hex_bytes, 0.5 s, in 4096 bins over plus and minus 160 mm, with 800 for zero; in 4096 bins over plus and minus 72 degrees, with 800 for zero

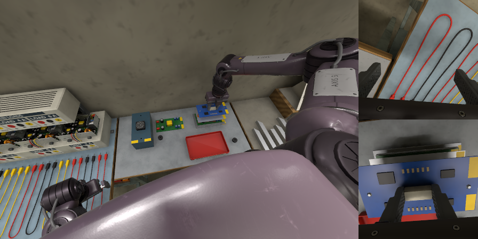R 198 618 468, 0 100 0, 99 0 15, 39. L -355 615 23, -18 98 3, -83 -13 -55, 110. Base. Camera 747, 0 85 53, 100 0 0

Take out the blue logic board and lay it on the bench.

68053F507800800800B8C8048007FE800800800000800800800
